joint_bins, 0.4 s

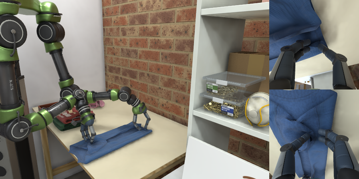R joints -57 -9 111 -47 -108 -90, 319 -18 37, 6 -7 -100, -69 72 -9, 22, tips 0 -20 145, 12 19 146, -12 19 146. L joints -8 7 91 -9 -50 -152, 613 137 30, 17 -18 -97, 96 23 13, 20, tips 0 19 146, 12 -18 147, -12 -18 147. Torso joints 653. Base. Camera 563 -990 587, 0 96 -27, 100 0 0

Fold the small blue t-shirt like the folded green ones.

126 128 137 139 124 123 44 128 128 128 128 128 128 128 128 128 124 133 134 113 91 119 41 128 128 128 128 128 128 128 128 128 128 128 128 128
